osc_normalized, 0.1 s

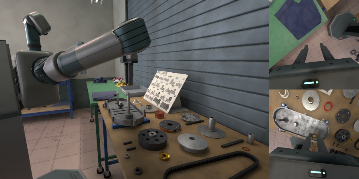R 451 -348 1052, 1 0 -100, -20 -98 -1, 25. L 487 379 1066, 0 0 -100, -80 -60 0, 56. Base. Camera -85 -962 1188, 67 71 -21, 73 -69 -1

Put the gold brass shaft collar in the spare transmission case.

[-0.027, -0.024, -0.054, 0.000, 0.000, 0.000, 0.99, 0.000, 0.000, 0.000, 0.000, 0.000, 0.000, 0.13, 0.000, 0.000, 0.000]
